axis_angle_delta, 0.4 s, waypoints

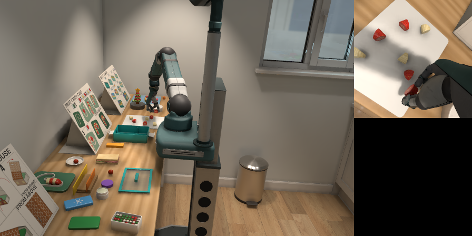R 213 -544 927, -60 3 -80, 80 -5 -60, 4, tips 17 41 125, 16 76 108, 6 44 74. Base. Camera 31 1397 1621, 2 -93 -36, -100 -5 6

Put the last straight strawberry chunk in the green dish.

position: 5.0 15.2 2.2; rotation: 0.02 0.00 1.00 11.5; gripper: 0.0; thumb: 0.0 0.7 -0.2; index: 0.0 -0.3 0.0; middle: 0.0 0.0 0.0
base: 0.0 0.0 0.0
